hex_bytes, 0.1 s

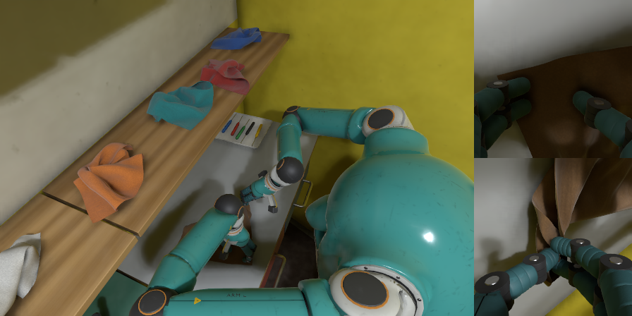R -21 766 559, -52 83 23, -82 -41 -40, 0, tips 0 -3 145, 12 6 147, -12 5 147. L -60 822 403, 2 100 0, -91 2 41, 40, tips 0 28 145, 12 -29 147, -12 -29 147. Base. Camera 1659, -5 71 70, 100 7 0

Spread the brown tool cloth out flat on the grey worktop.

800800800800800800FFF800800800800800800800800800800800800800800800BFB80080080080080080080081A7FD800800800
